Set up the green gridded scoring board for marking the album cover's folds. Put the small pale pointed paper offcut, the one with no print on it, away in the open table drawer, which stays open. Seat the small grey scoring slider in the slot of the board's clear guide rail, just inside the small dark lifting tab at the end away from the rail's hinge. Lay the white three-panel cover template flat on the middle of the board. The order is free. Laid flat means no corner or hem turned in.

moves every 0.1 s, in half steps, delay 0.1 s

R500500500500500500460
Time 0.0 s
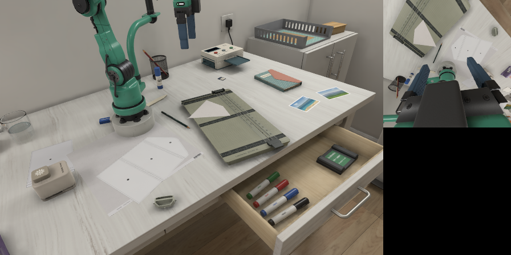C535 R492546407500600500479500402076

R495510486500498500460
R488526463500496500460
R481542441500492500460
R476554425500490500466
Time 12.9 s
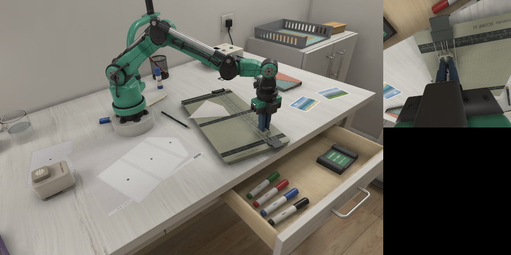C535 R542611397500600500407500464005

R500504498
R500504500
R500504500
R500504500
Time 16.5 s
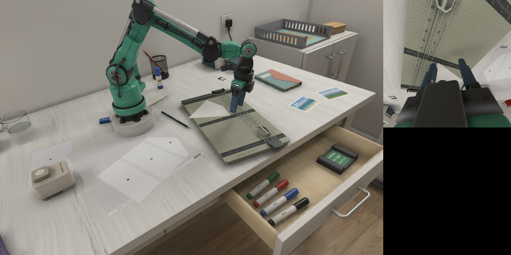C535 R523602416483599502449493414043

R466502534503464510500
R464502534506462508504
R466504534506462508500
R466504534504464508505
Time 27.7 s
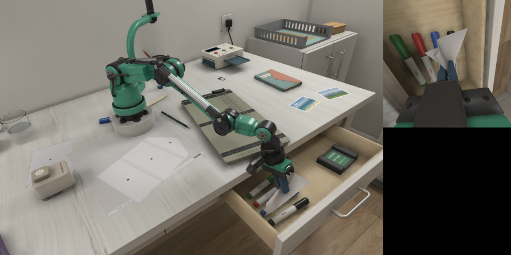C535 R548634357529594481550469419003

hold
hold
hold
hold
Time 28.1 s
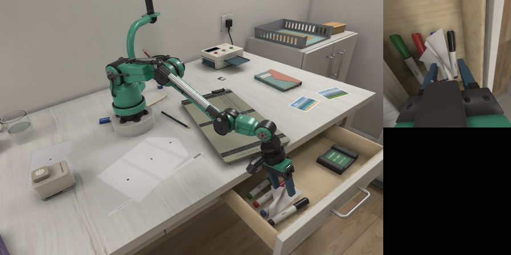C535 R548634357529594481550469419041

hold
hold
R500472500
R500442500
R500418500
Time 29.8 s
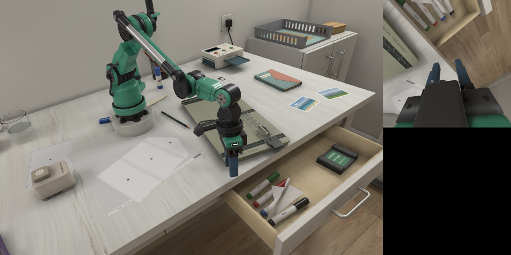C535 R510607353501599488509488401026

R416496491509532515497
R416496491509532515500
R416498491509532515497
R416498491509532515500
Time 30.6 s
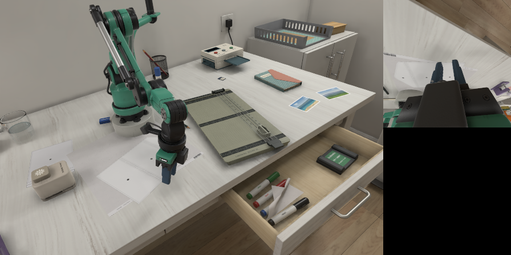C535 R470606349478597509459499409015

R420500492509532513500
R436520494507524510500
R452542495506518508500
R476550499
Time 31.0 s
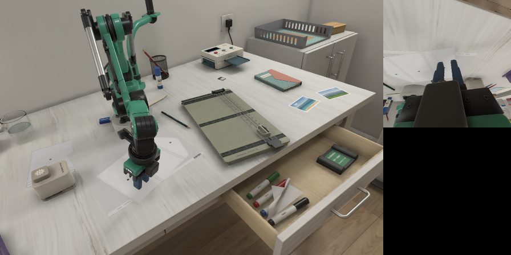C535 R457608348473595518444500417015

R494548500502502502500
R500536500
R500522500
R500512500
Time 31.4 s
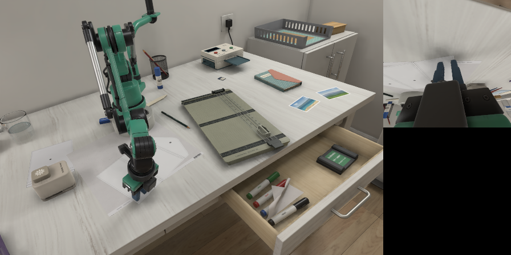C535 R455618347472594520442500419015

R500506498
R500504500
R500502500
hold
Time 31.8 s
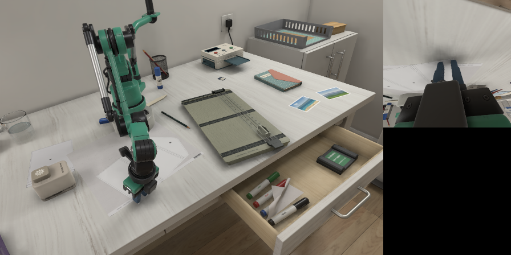C535 R455619347472594520442500419015

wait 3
R500500502
hold
R500502500
R500504500
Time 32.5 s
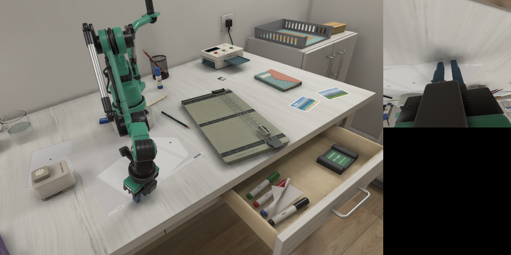C535 R455619348472594520442500419015

R500504500
R500504496500504500497
R499504490500508500500
R499502482498516500500
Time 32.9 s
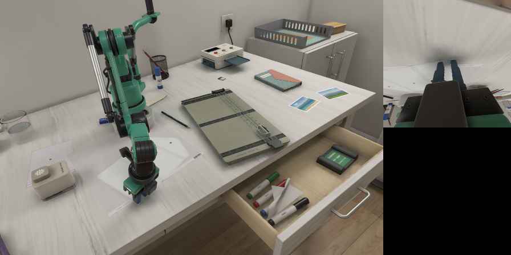C535 R455619347473594521440500420015

R500502472498524500508
R500502466500528500500
R500502466500528500500
R500502466500528500500
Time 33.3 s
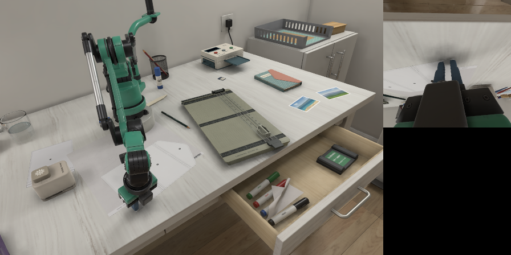C535 R455619340477594526425500434012

R500502464500530500500
R500502464498530500500
R502502466498528500500
R500502466500528500500
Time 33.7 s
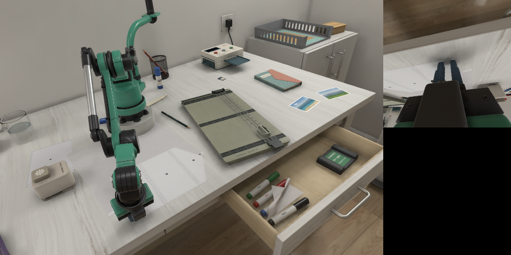C535 R455619332483594530413500451012

R500502466500530500500
R500502468500526500500
R501502474498520500500
R501502482498514500500
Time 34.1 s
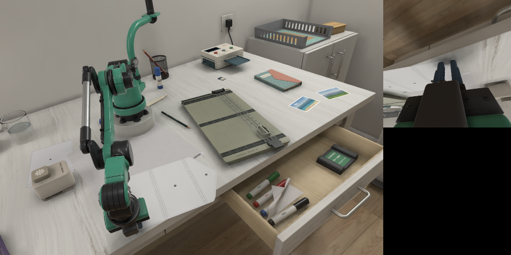C535 R455619326488594533406500467012

hold
hold
hold
R500476500500500500500
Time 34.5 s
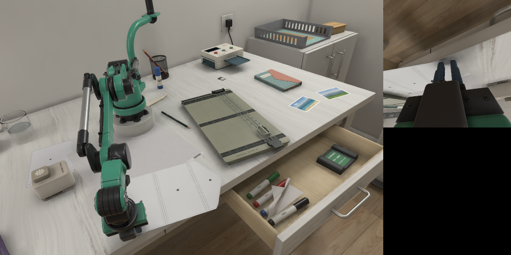C535 R455619325490594533404500471012

R502450500500500500505
R514442507496498504500
R527450512489494509514
R541468516483490517500
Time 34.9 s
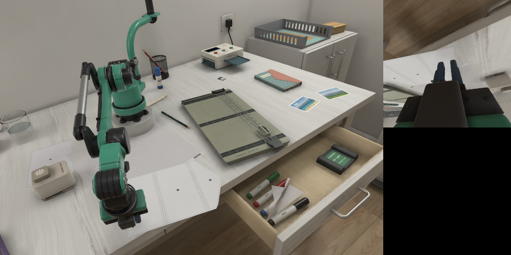C535 R458609326488595530405497470021

R553488521479486521508
R559496523479486523500
R559498523479486523509
R559498523477486523500
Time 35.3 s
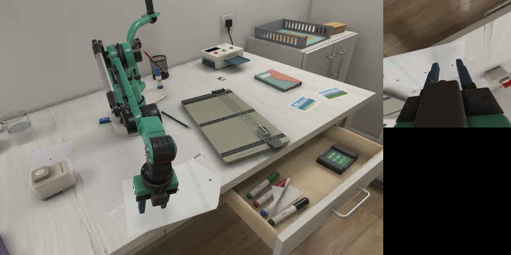C535 R469606330470595513410477463043

R559496521477488523508
R561496523477486523500
R559496523479486521509
R561496523479486523500
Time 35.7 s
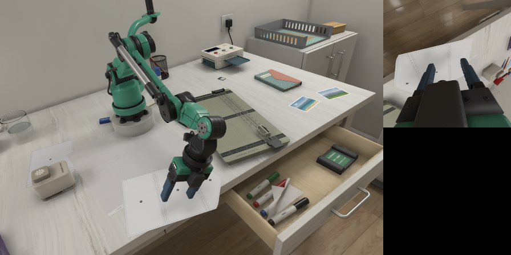C535 R482606335454589493420456460060

R561494521477488523509
R561494521477486523500
R559496523479486521507
R557500521479488521500
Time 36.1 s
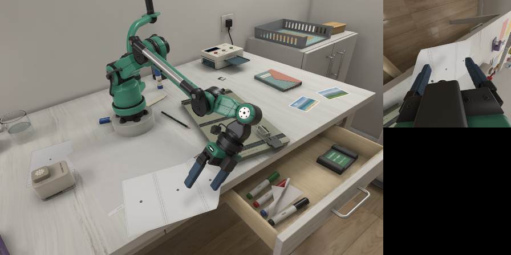C535 R497604341441575471435434463076

R549508517483490517500
R529520512489494511500
R510528505
R500522500
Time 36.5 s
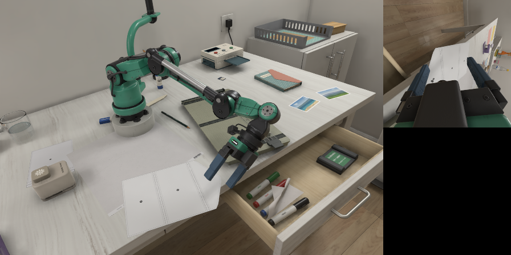C535 R504608344436566462443425466076

hold
R500500500
hold
R500504500
R496520498
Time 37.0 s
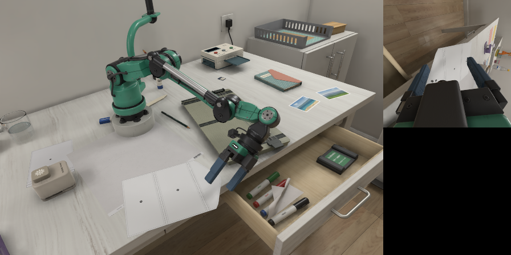C535 R504609344436567462443425466076

R492536494
R484540491
R479536489
R475526485
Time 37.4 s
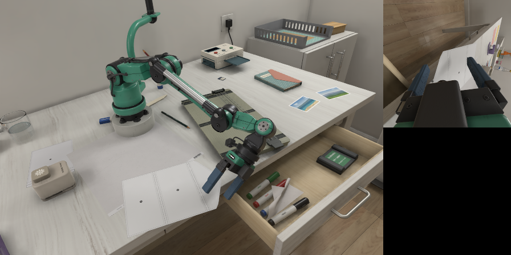C535 R501616342436567462443425466076

R473516482
R473510482
R477506487
R486504493
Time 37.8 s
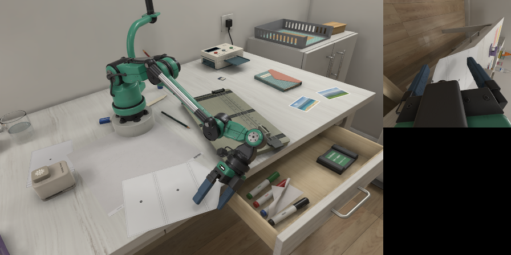C535 R495620339436567462443426466076

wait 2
R500500500500500500477
hold
R500498500
hold
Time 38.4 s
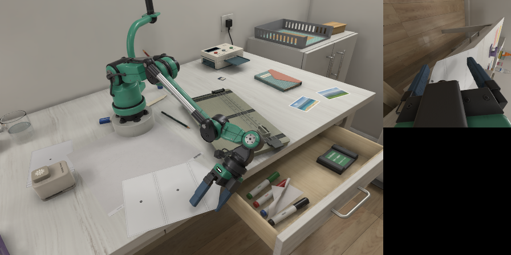C535 R494620338436567462443426466076

hold
hold
R500500500500500500474
R500498500
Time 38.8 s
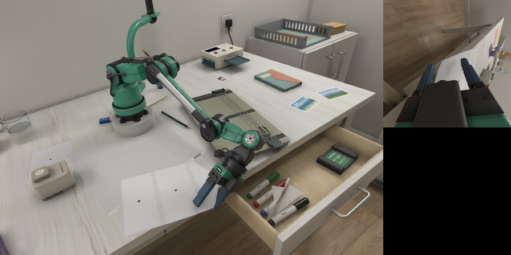C535 R494620338436567462443426466043

R500494500500500500468
R500488500
R500486500
R500486500
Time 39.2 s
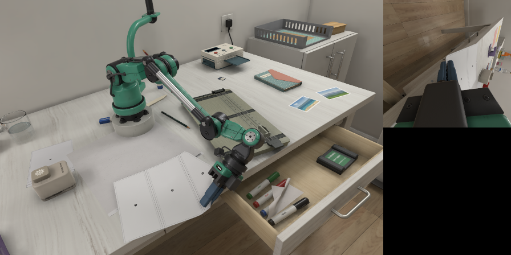C535 R494618338436567462443426466002

R500486500
R500486500
R500488500
R500492500
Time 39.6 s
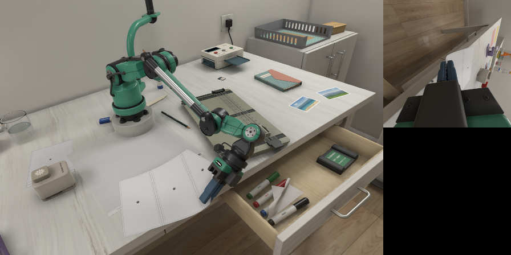C535 R494615338436567462443426466002

R500494500
hold
hold
hold
R498474508496500494500
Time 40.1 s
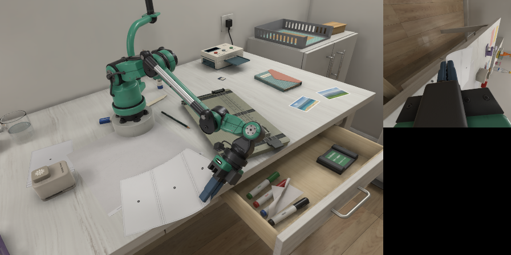C535 R494614338436567462443426466002

R495446518493502488500
R490424528489506483500
R490412532485508481500
R490404535485508479500
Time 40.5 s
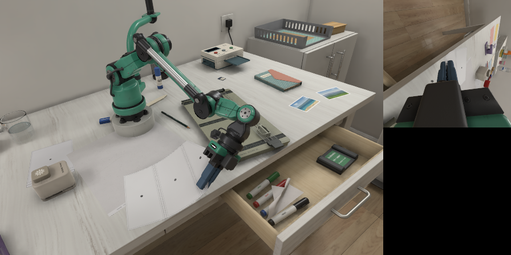C535 R493604341441570460436429471002

R492404538485506479500
R501406546485502477500
R511412553487496479500
R525420559493488482500
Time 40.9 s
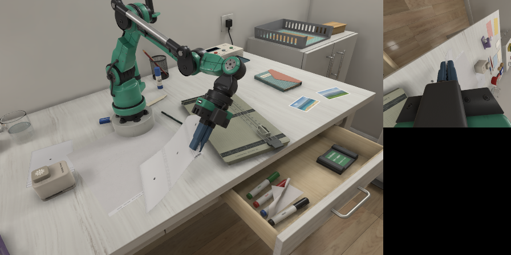C535 R492583350451574453424438481002

R534428566497478482500
R540436568497474484500
R544440573497476484500
R548442575497476484500
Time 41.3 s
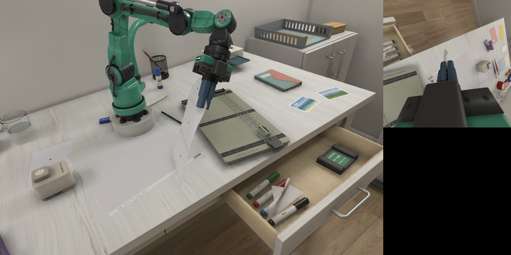C535 R500565367472578444419449470002

R550448577497474484500
R550460577499470488500
R546472573500468494500
R544484571500466498500
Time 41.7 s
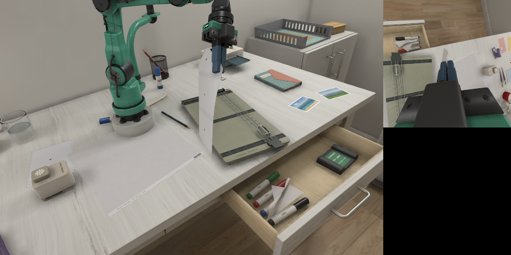C535 R511554384492579439422456454002

R544492569500464500500
R546498571500464500500
R546502571500464502500
R546502573500462502500
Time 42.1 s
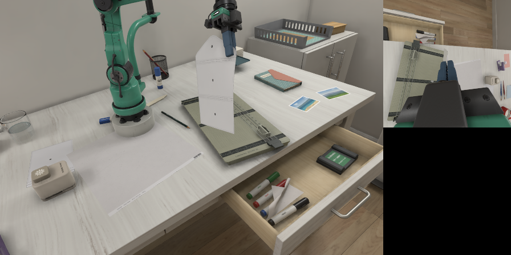C535 R520553399508578439437456436002

R546502573500462500500
R546504573500462500500
R542508570500464502500
R536518568500466504500
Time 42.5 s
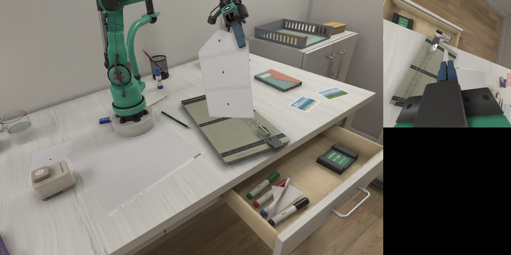C535 R529553413523578442455456422002

R528532564498468504500
R517550557494474508500
R507564548489480509500
R499570546487482511500
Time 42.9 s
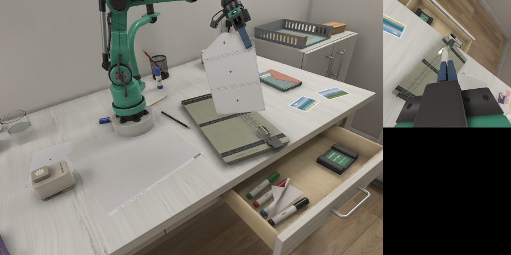C535 R535562429533578446478451416002

R493568546487480511500
R489562545487480511500
R489560545485480513500
R489560545483480513500
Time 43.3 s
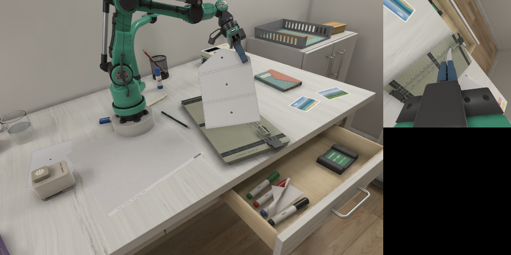C535 R534575438535575444493442419002

R489560545483478513500
R492560540485478513500
R494558534485482513500
R496560530485482513500
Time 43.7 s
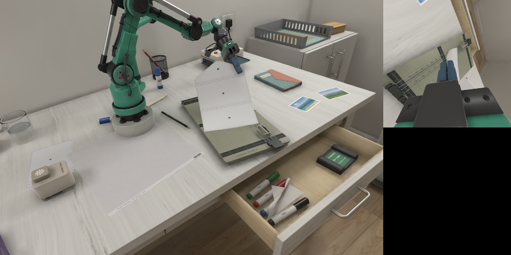C535 R532588447537571440511433427002

R499560526485482513500
R499558520487484513500
R497554514489486511500
R497548510491488510500
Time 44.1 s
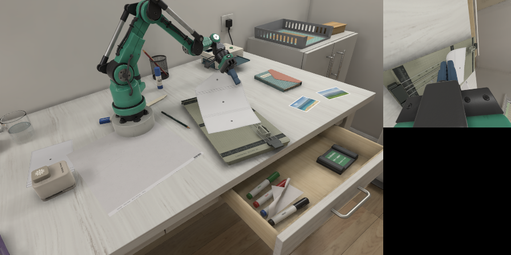C535 R531601453538568437527427437002

R500538506494490508500
R500520504
R500506502500498502500
hold
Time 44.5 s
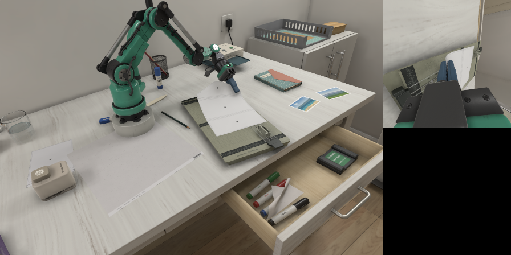C535 R531609454539567437535425443002

hold
R500500500500500500518
hold
hold
hold
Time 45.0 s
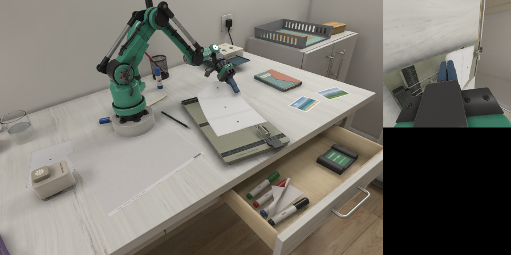C535 R531610454539567437535426443006

hold
hold
R498500502
R491498512
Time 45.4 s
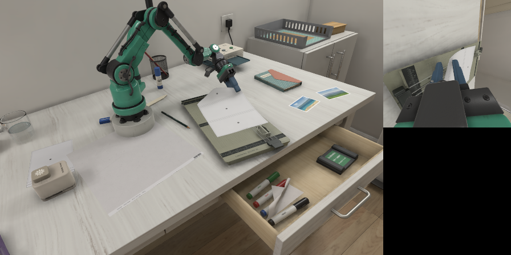C535 R531610454539567437535426443020

R485496523
R482496529
R482494529500500500506
R482474529
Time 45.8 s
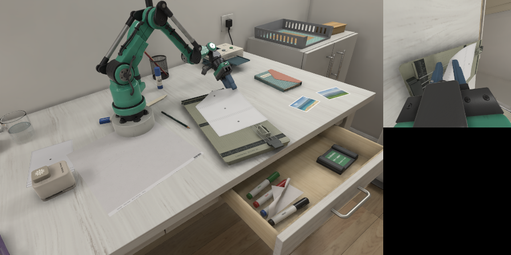C535 R528609459539567437535426443020

R484452529500500500516
R487432523
R489422519500500500504
R491432514
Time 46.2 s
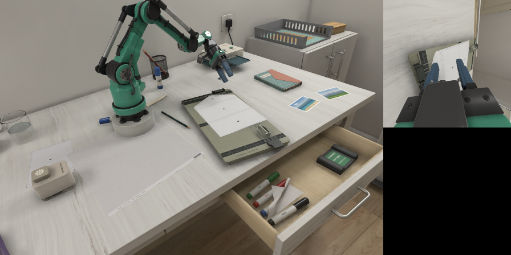C535 R524597465539567437535426443040

R494452508
R498474504
hold
hold
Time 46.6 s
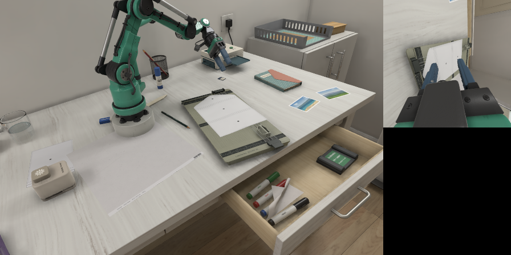C535 R523588467539567437535426443040

hold
hold
hold
hold
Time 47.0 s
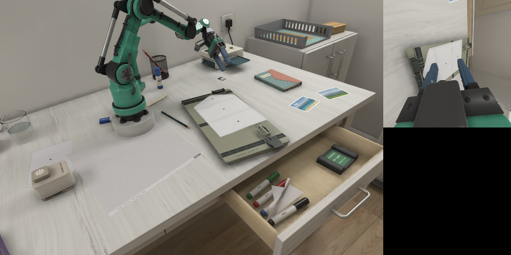C535 R523588467539567437535426443040

hold
hold
hold
hold
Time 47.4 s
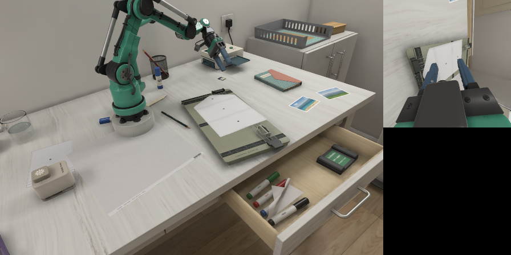C535 R523588467539567437535426443040

done
